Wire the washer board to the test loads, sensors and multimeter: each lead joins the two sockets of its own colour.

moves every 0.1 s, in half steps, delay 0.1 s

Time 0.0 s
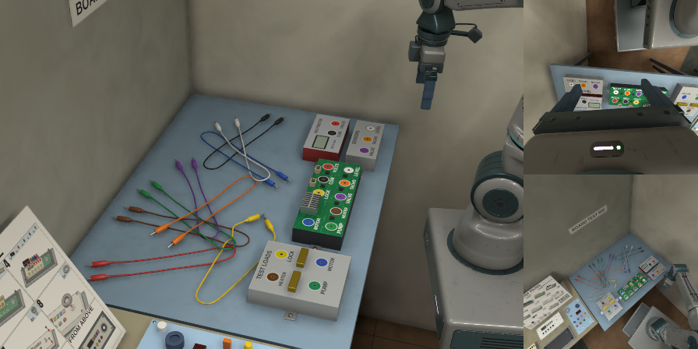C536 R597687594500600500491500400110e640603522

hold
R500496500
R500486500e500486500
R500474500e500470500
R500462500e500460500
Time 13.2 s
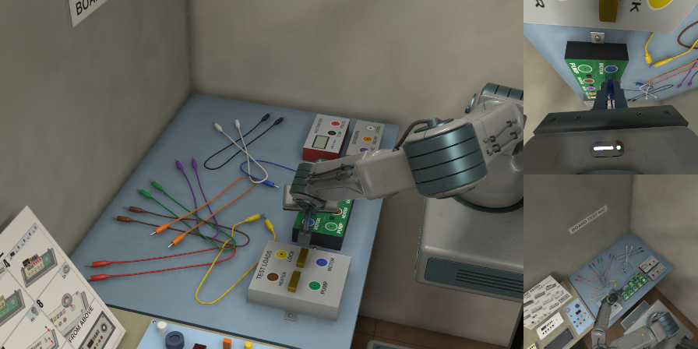C536 R532730544507576564400501510010e568631449

R498506502
R496510501
R496510501
R498510502
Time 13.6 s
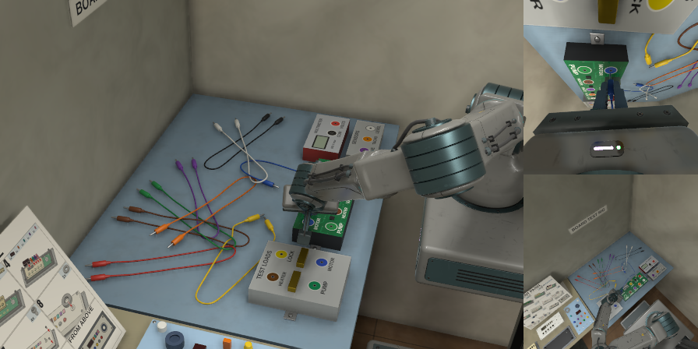C536 R532731545507576564400501510010e567631450

R500510500
R500510500
hold
hold
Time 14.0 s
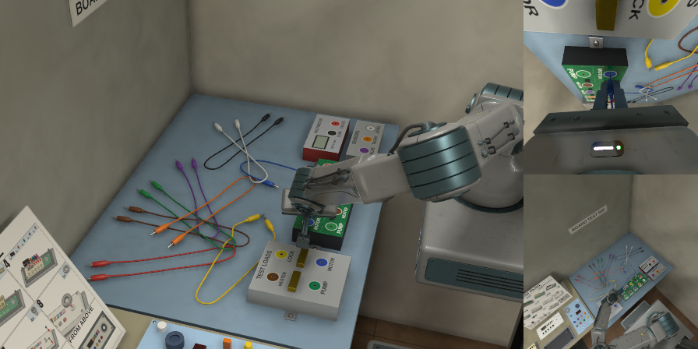C536 R532733545507576564400501510010e566633450

hold
R500510500
R500518500
R502526500
R502528500
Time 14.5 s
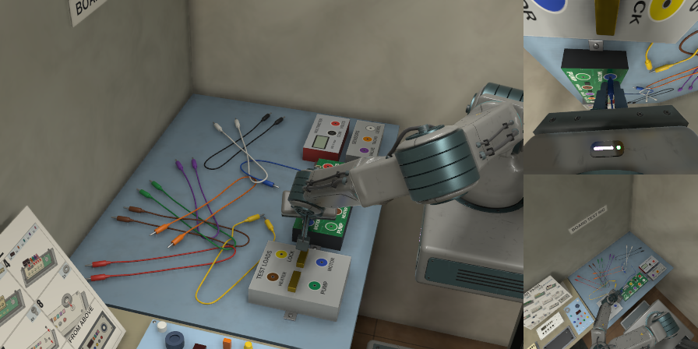C536 R532734545507576564400500510010e566634450

R502524500
hold
hold
R502508500
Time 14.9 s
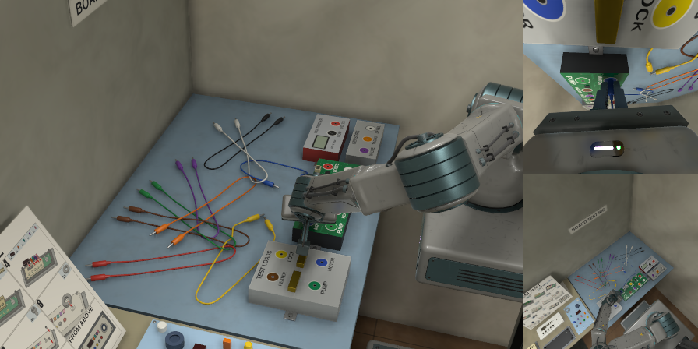C536 R532736545506575566400500510010e566637449

R502500500
R502498500
hold
hold
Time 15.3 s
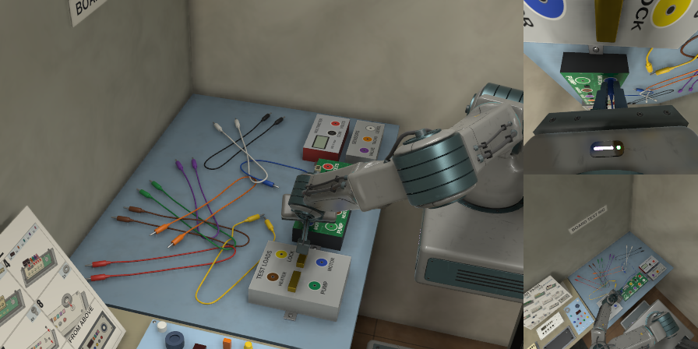C536 R532736545506576565400500510010e565635450

R502498500500500500512
hold
hold
R498500500
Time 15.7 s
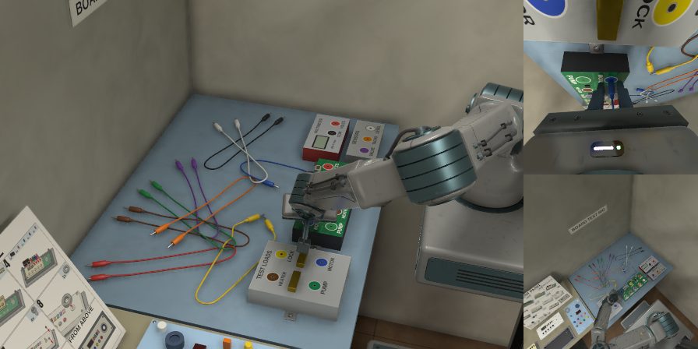C536 R532736545506576564400500510022e565635450

R497484493
R498458483
R491438477494504501500
R477430474481508502500
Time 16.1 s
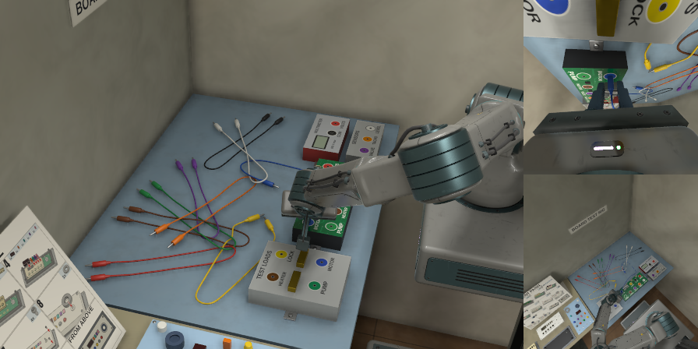C536 R532732543506576564400500510022e568632449

R459444481472512504500
R442470493468514505500
R432490501466516505497
R429502505466516507500
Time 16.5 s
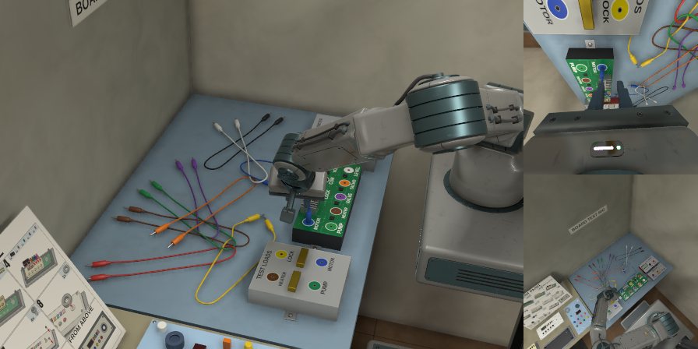C536 R524720539509587549402500517022e566616458

R431506505465516509500
R431508505465516511500e444478588
R431510507464516513500e448486587
R433510508464516513500
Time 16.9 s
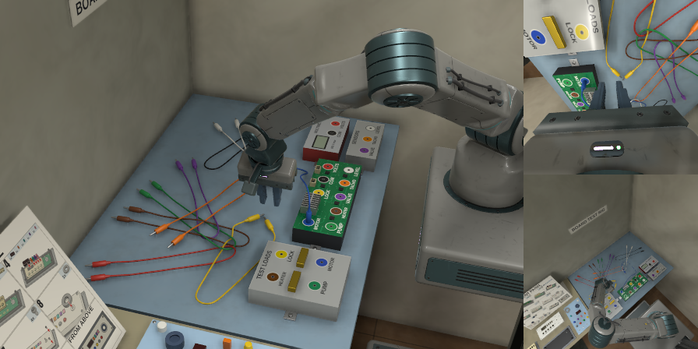C536 R509721540508597524404500529019e553609477

R433510508466516513500
R433512508466516515500
R433512506468516515500
R433512508468516515500
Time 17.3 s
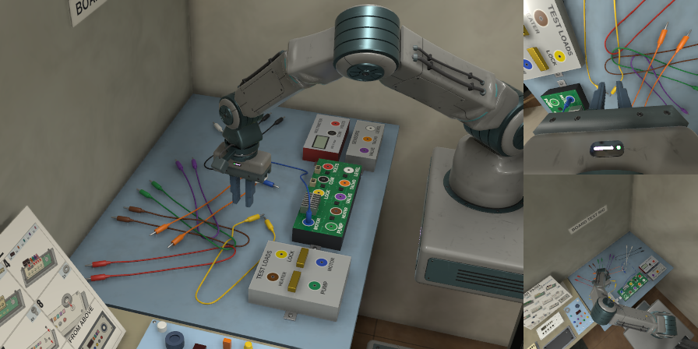C536 R494724542500600499409500541019e543608495

R433512508467516517500
R433512508469516520500
R433512508469516520500e473524568
R435512508469516520500e473532566
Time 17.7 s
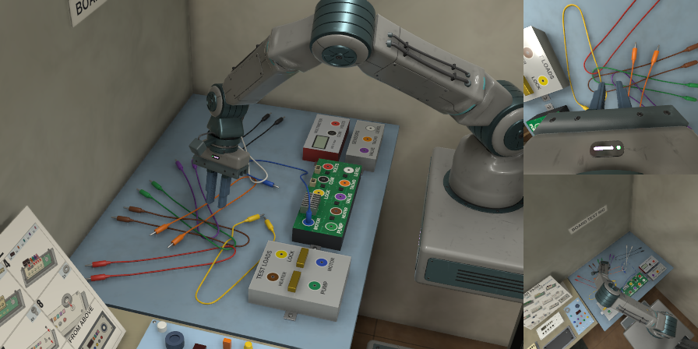C536 R479726543486596477414500551019e536611512

R435514508471516520500
R435514508471516522500
R435514508471516522500
R437518509472516523500
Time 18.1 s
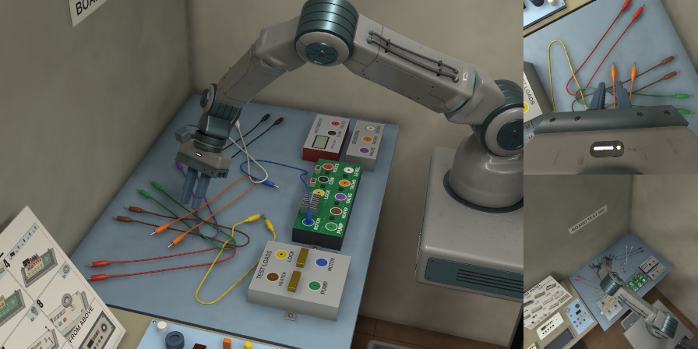C536 R465729545469586459421500561019e531618526

R441528507474516525500
R447538507474516525500
R462546506480512518500e485562540
R481550502490506510500
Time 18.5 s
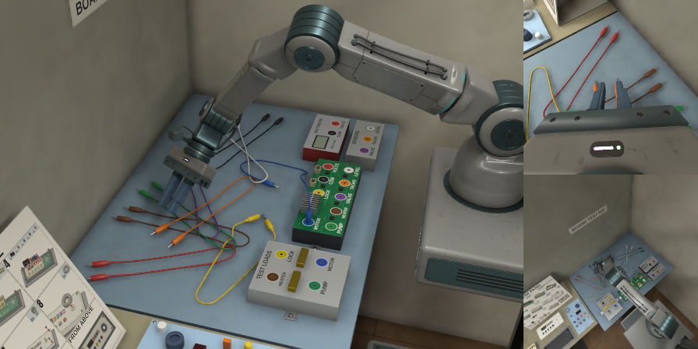C536 R452735547450569448428500570019e528629539

R497540497497502505500
R502520498
hold
hold
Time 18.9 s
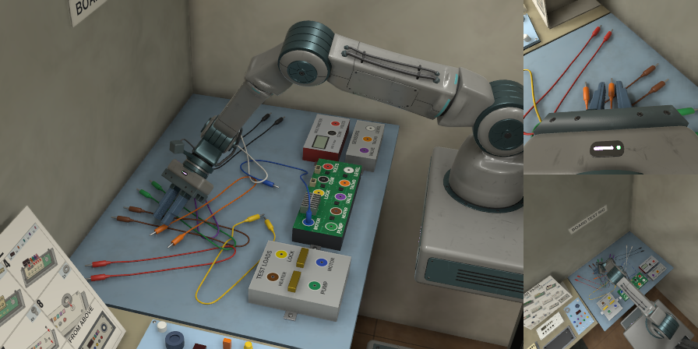C536 R450742547445564447430500572019e526637543

hold
hold
R500512498500508500500
R500522498500514500500
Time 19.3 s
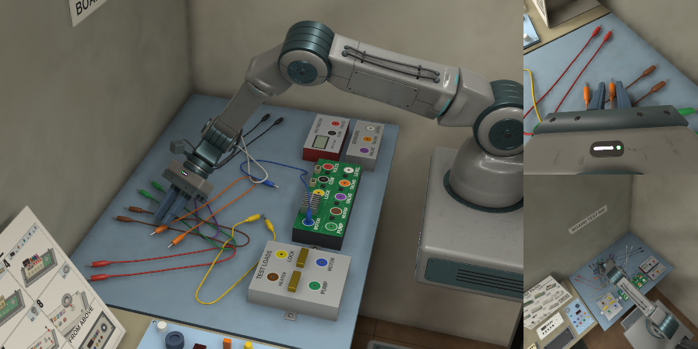C536 R450742547445564447430500572019e526637543

R504520493500510500500
R504510491500504500500
R504508493
R502510498
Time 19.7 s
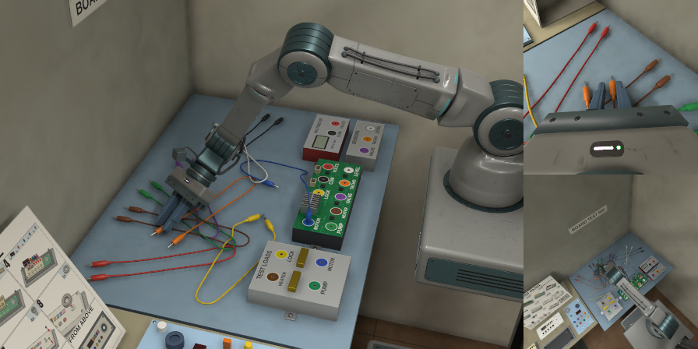C536 R450746546441564450435500576019e526637542

hold
hold
R500500500500500500481
hold
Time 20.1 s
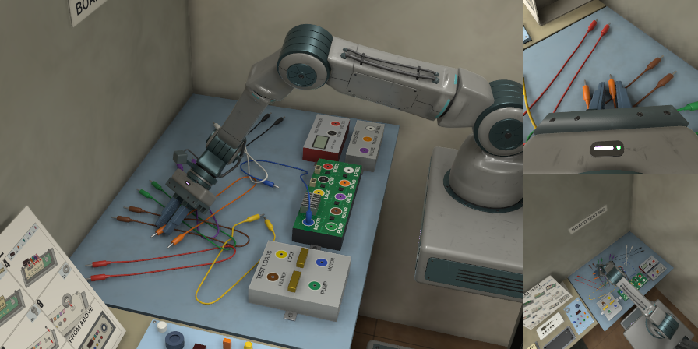C536 R451747546441564451435500576019e525638542

hold
hold
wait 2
R500472500503500497500
R504444501506498491500
